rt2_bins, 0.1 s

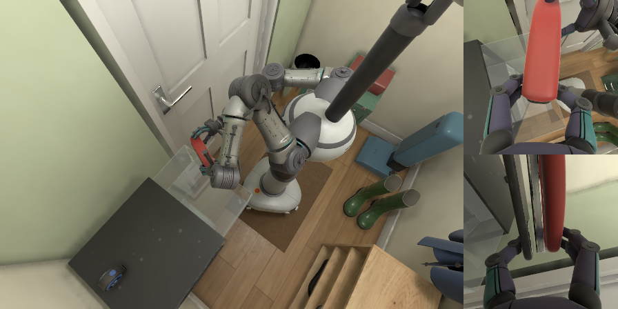R 311 285 1027, 19 98 5, 17 -8 98, 35, tips 0 -22 96, 8 26 96, -8 23 97. L 212 330 1047, 54 -21 -82, -37 -93 0, 22, tips 0 16 95, 8 -17 97, -8 -17 96. Camera 19 481 1708, 22 -31 -92, -80 -60 1

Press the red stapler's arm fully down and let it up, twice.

0 128 128 127 128 128 128 195 128 130 126 128 124 125 128 125 125 128 128 128 128 128 128 235 128 128 128 128 128 128 128 128 128
